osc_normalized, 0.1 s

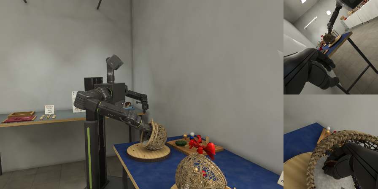R 469 -355 78, 7 24 -97, 84 51 19, 2, tips 12 31 105, 20 45 105, 4 46 105, -9 36 47, -18 35 42. L 242 331 106, 14 -40 -91, -31 85 -42, 22, tips 12 -22 104, 20 -56 106, 5 -57 105, -8 -34 56, -18 -33 50. Base. Camera 758 -1516 473, -28 96 -10, 96 28 -2

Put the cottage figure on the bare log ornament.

[0.000, 0.000, 0.000, 0.000, 0.000, 0.000, 0.92, 0.000, -0.010, 0.001, -0.001, 0.011, 0.001, 0.000, 0.010, 0.000, 0.000, 0.000, 0.000, 0.000, 0.000, 0.000, 0.000, 0.000, 0.000, 0.000, 0.000, 0.000, 0.45, 0.000, 0.000, 0.000, 0.000, 0.000, 0.000, 0.000, 0.000, 0.000, 0.000, 0.000, 0.000, 0.000, 0.000, 0.000, 0.000, 0.000, 0.000]
